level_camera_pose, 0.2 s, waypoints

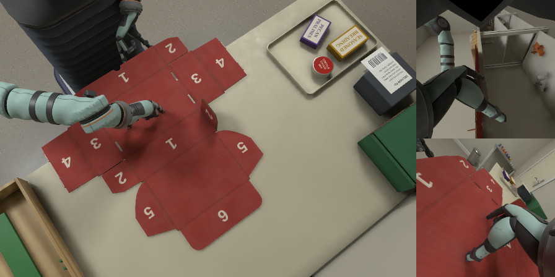R -159 954 341, 1 100 -1, 90 -1 44, 59, tips 12 -10 103, 13 86 105, 5 37 62. L -201 994 554, 46 62 -63, 64 27 72, 61, tips 13 10 103, 13 -89 104, 5 -37 62. Base. Camera 966, 1 96 29, 100 -1 0
R460739335501600499590499544059t500500500i500500500m500500500 L450749388546562437564527572061t500500500i500500500m500500500 B500500500

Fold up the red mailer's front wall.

R460741335500600499590500544044t501504501i501487503m500499500 L452746385545563437564526572060t500499499
